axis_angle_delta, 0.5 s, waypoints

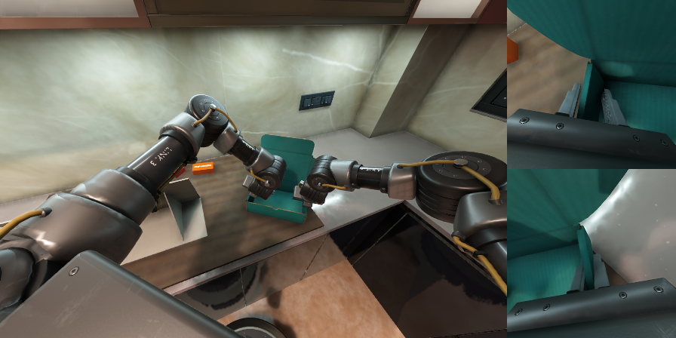R 625 -3 38, 50 6 -86, 13 -99 1, 9. L 602 221 48, 57 35 -75, 11 -93 -36, 38. Base. Head 22 42. Camera 122 30 615, 69 28 -67, 37 -93 0

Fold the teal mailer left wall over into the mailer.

right position: 0.4 -0.1 -1.1; rotation: -0.07 -0.99 0.15 2.8; gripper: 0.0
left position: 0.2 0.3 -2.4; rotation: 0.12 -0.95 0.28 1.0; gripper: 3.8
base: 0.0 0.0 0.0
